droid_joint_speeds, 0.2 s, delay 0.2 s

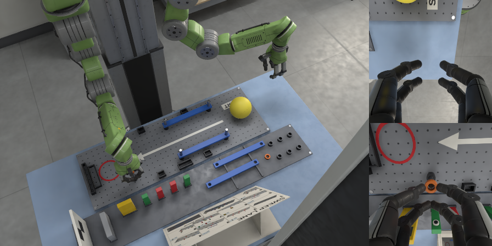R joints 3 -22 48 79 131 134 37, 428 -218 89, 0 0 -100, -1 100 0, 17, tips 18 -15 146, 18 18 145, -18 5 145, -18 -5 145. L joints 62 -14 50 77 118 150 56, 259 533 140, 0 0 -100, -100 1 0, 31, tips 18 24 147, 18 -24 146, -18 -24 146, -18 23 146. Torso joints 809. Base. Camera 1010 -188 1325, -49 18 -85, 42 91 -5

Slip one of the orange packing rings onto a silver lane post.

[-0.01, 0.03, -0.06, -0.01, 0.04, -0.07, 0.05, 0.98, 0.000, 0.000, 0.000, 0.000, 0.000, 0.000, 0.000, 0.000, 0.000, 0.000, 0.000, 0.000, 0.00, 0.00, 0.00, 0.00, 0.00, 0.00, 0.00, 0.75, 0.000, 0.000, 0.000, 0.000, 0.000, 0.000, 0.000, 0.000, 0.000, 0.000, 0.000, 0.000, 0.000, 0.000, 0.000, 0.00]
